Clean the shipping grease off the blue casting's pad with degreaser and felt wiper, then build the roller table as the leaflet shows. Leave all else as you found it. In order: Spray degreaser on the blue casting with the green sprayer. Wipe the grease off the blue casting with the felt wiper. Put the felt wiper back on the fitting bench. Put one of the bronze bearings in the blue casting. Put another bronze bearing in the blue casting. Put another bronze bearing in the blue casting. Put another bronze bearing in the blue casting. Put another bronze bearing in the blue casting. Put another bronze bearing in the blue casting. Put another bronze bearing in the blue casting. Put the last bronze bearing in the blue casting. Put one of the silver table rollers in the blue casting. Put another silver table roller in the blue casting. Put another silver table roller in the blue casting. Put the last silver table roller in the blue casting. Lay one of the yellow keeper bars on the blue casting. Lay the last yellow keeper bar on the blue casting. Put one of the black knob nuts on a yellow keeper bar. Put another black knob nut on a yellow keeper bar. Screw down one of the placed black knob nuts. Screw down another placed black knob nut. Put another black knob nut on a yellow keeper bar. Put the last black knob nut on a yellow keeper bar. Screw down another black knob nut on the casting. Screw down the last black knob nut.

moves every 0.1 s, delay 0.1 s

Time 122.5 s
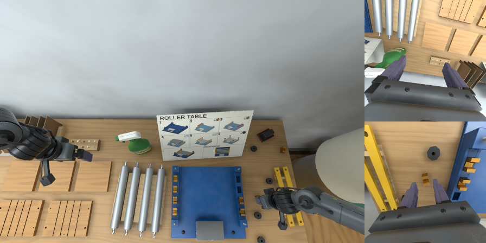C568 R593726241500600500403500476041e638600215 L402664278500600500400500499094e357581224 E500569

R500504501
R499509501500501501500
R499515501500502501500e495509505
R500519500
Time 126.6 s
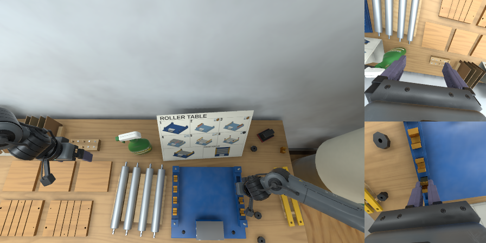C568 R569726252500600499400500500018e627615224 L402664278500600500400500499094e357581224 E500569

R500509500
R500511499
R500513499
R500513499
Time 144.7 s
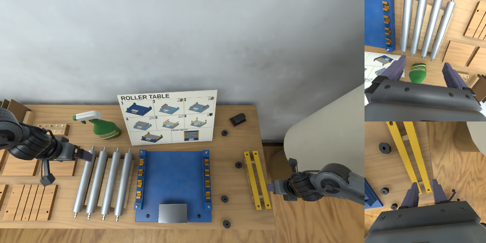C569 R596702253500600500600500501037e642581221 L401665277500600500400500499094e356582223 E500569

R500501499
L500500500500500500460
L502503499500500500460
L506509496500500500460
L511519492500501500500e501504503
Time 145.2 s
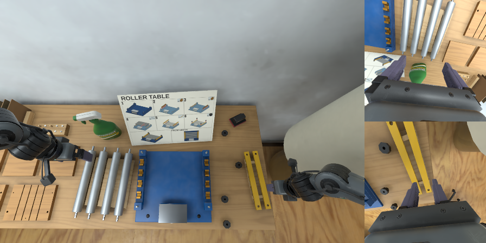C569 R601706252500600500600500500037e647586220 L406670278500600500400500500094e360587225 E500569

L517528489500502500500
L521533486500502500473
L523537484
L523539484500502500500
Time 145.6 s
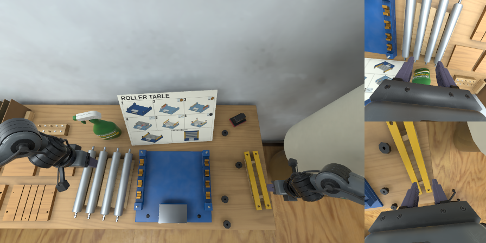C569 R601706252500600500600500500037e647585220 L414683272500600500400500502054e363594227 E500569

L524539484
L524539484501502499500
L523538484501502499500
L522537485500502500500
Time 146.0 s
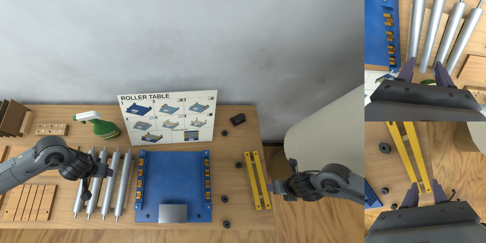C569 R601706252500600500600500500037e647585220 L424699266500600500400500505051e366602228 E500569

L522536486500502500500
L518528488
L511518491
L505510496
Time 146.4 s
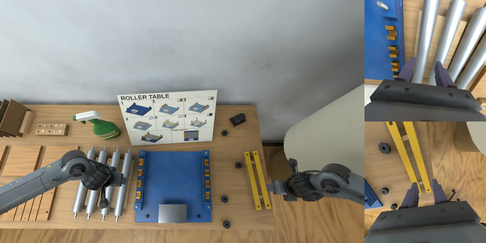C569 R601706252500600500600500500037e647585220 L433714260500600500400500507051e372613228 E500569

L502504499500501500500
hold
hold
hold
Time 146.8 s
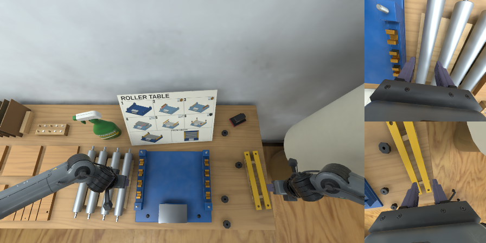C569 R601706252500600500600500500037e647585220 L434716259500600500400500508051e373615228 E500569

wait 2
L500505500
L500510499
L501517499
L500522500
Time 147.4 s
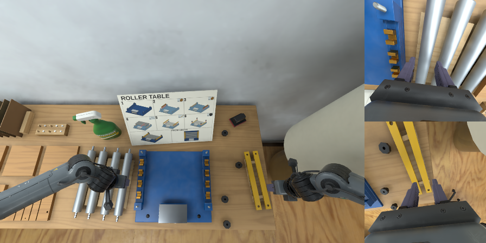C569 R601706252500600500600500500037e647585220 L434719259500600500400500508051e373616228 E500569

L501519500
L500513499
L500507500
L500503500
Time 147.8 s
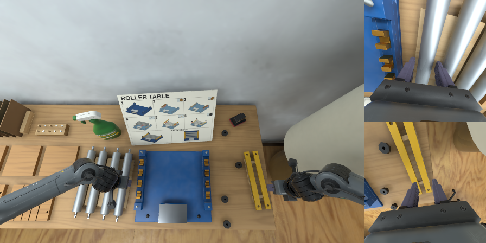C569 R601706252500600500600500500037e647585220 L434727258500600500400500508051e376619227 E500569

L500501500500499500500
L500500500
hold
L500500500500500500474
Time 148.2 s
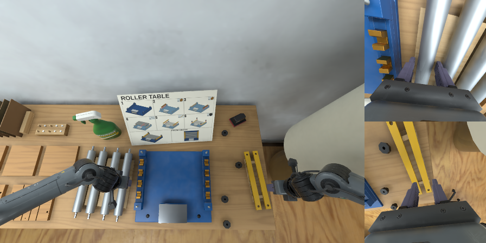C569 R601706252500600500600500500037e647585220 L434727259500600500400500507051e376619227 E500569

L500500500
hold
hold
hold
hold
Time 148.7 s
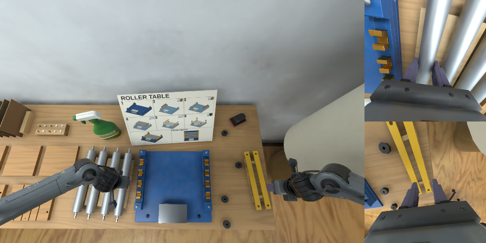C569 R601706252500600500600500500037e647585220 L434727258500600500400500507037e376620227 E500569

hold
hold
L500492500
L500482500
L500467501
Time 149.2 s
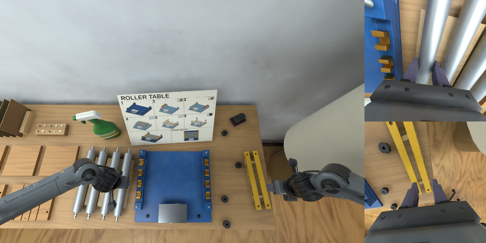C569 R596702252500600500600500501037e643581221 L430720257500600500400500506037e370614226 E500569

L502455501
L510452499500501500500
L518458497500503500500
L519473496500509500500
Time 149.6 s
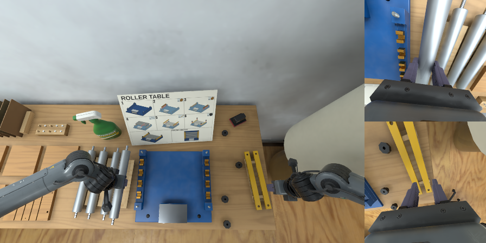C569 R596702252500600500600500501037e643581221 L434701256500600500400500508037e369610228 E500569

L516487497500515500500e507502515
L515494497500517500500e508500518
L517495497500517500500e509500520
L520496496500517500500e511501522
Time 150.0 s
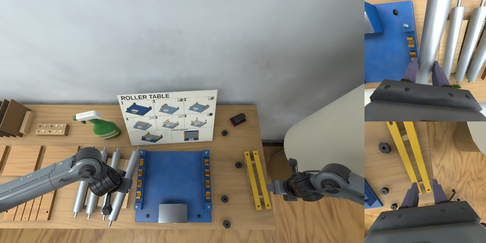C569 R596702252500600500600500501037e643581221 L441697255500600500405500532037e372611236 E500569

L521497495500518500500e514503523
L523498494500518500500e517504523
L524499494500517500500e520503525
L524499495500517500500e521502526
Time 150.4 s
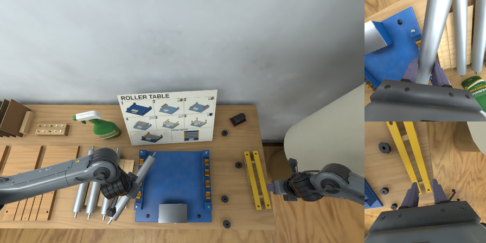C569 R596702252500600500600500501037e642581221 L451697252500600500418500557037e380612246 E500569

L524498495500517500500e522502526
L524498495500517500500e524500526
L524499495500517500500e526499526
L524498495499518500500e527498526
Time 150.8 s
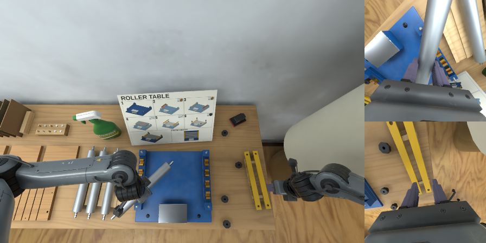C569 R596702252500600500600500501037e642581221 L462697250500600500436500577037e391613258 E500569

L524498494499518499500e529496525
L524498494500517499500e530494524
L524498495500517500500e533494523
L523499495500517500500e533492522
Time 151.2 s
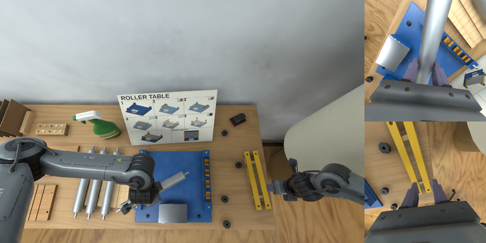C568 R598702254500600500600500500037e645581223 L473697251500600500457500590037e403611269 E500569

L522499495500517500500e532490520
L518499496500518500500e530489518
L517500497500518500500e528488516
L516503497500516500500e527489513
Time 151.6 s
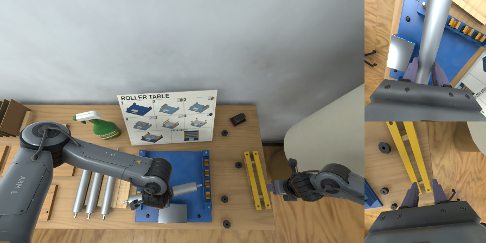C569 R596702252500600500600500501037e642581221 L480698246500600500482500598037e415608275 E500569

L517507496500514499500e525496507
L517520496500509499500e518512497
L514532497e511524487
L508530498500500500500e505521487
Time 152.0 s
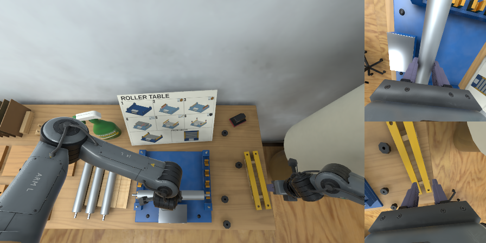C568 R598703256500600500600500500037e644582224 L490708249500600500501500600037e428612280 E500569

L502520499e502511493
L499509501
hold
L500498500
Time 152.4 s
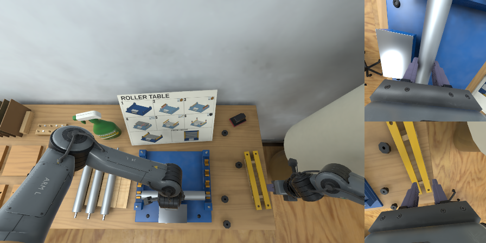C568 R598702254500600500600500500037e645581223 L491713247500600500500500600037e429613277 E500569

hold
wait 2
L499499500
L499500501
L499502501500501501500
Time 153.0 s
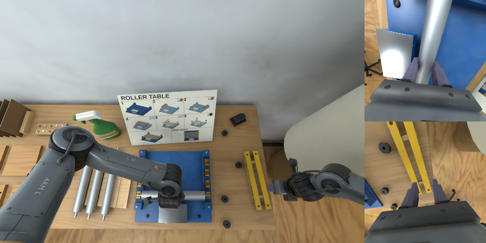C568 R598702254500600500600500500037e645581223 L491713247500600500500500600037e429613277 E500569

L499503500
L500504500
L500504500
L500504501
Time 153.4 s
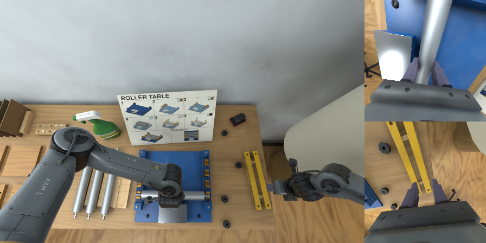C568 R598702254500600500600500500037e645581223 L490715247499600500501500600037e429614276 E500569

L501504501
L501505500500500498500
L501504500
L500498500500500499500
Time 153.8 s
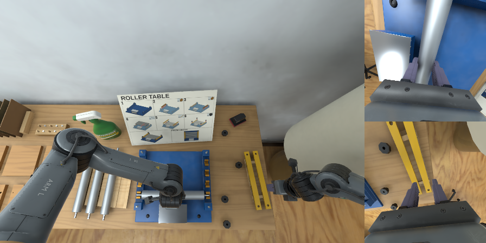C569 R601706252500600500600500500037e647585220 L493721245499600500501500600037e432619274 E500569

L500498500500500500500
hold
hold
hold
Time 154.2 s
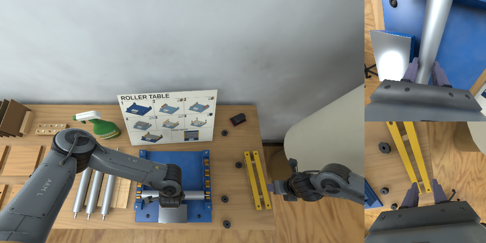C568 R598702254500600500600500500037e645581223 L490716247499600500501500600037e430615276 E500569

hold
L500495500500500499500
L500492500
L500490501
L500491501
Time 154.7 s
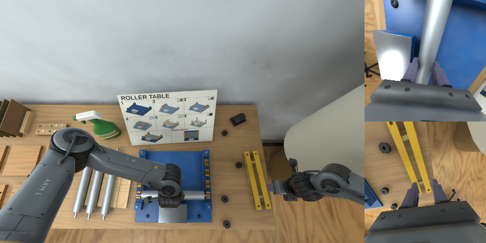C568 R598702254500600500600500500037e645581223 L491714247500600500501500600037e429614276 E500569

L500494500
hold
hold
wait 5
L501500499500499500500
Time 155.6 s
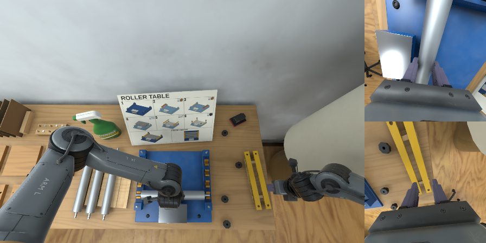C568 R598702254500600500600500500037e645581223 L491713247500600500501500600037e429614277 E500569

L501501498
L500503499
L500504501
L500504501
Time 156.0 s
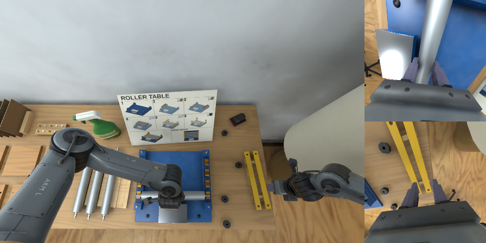C568 R598702254500600500600500500037e645581223 L491714247500600500500500600037e429614276 E500569

L500504500
L500504500
L500504500
L500504500
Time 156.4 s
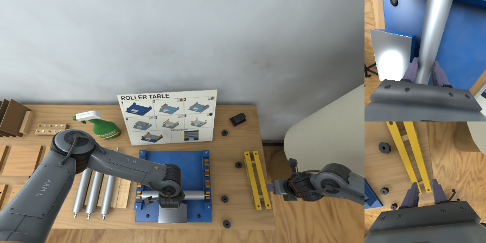C568 R598702254500600500600500500037e645581223 L491717247500600500500500600037e429616275 E500569

L499504499500499500500
hold
L499501499
hold
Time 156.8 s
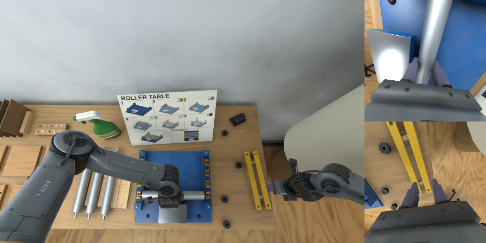C569 R601706252500600500600500500037e647585220 L493722245501600500501500600037e430620273 E500569

hold
L500498500500500500500
hold
hold
hold
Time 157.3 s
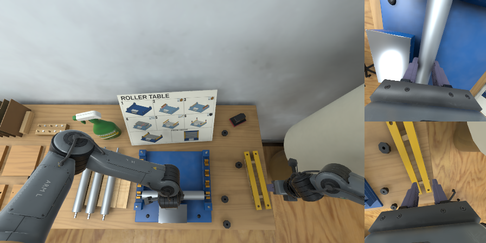C568 R598702254500600500600500500037e645581223 L491718247501600500500500600037e428616275 E500569

L501500500500500500510
L500500500500500500506
L500500500
hold
L500499500
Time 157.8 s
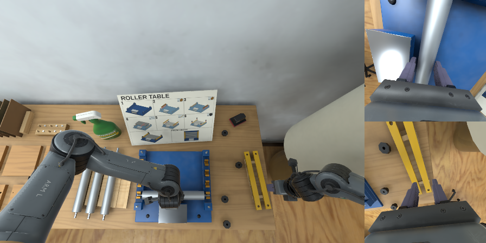C569 R601706252500600500600500500037e647585220 L493722245501600500501500600043e431620273 E500569

L499492500500499501500
L497485500500500500509
L488478502
L478476504500504500500
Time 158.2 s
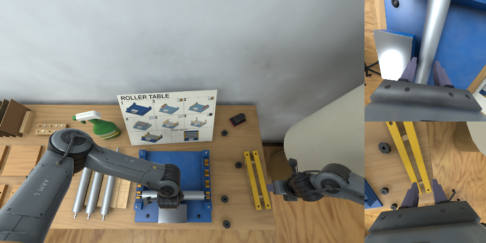C569 R601706252500600500600500500037e647585220 L491716245501600500501500600043e428618274 E500569

L479484505500511500500
L483494504500516500500
L483499503500518500500e488487504
L479499504500518500500
